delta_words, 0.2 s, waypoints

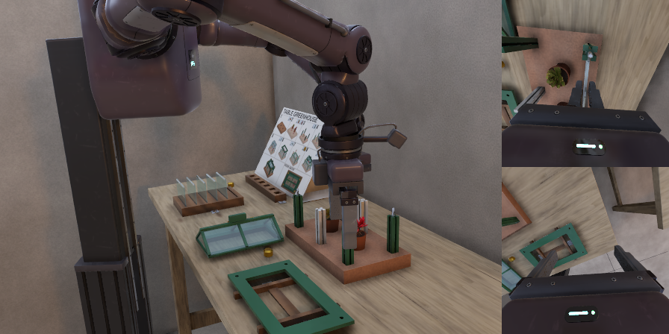R 131 309 721, 0 100 0, 0 0 -100, 110. L 240 438 1205, 0 100 -1, 93 0 36, 13. Base. Camera 1391, -2 27 96, 100 7 0

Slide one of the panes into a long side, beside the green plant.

R right 0 tipaway 0 L down 1 tipaway 0 open 7 B500500500
